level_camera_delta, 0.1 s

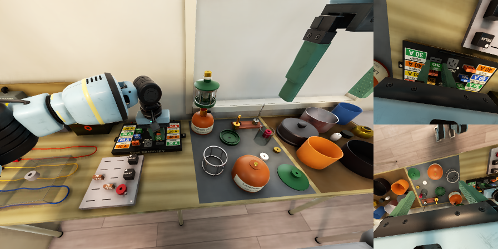R 210 89 172, 0 100 0, -100 0 -8, 110. L -117 387 341, 1 100 0, -100 1 -8, 28. Base. Camera 452, 0 68 73, 100 0 0

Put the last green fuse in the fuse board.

R500500500 L498504500500500500472 B500500500
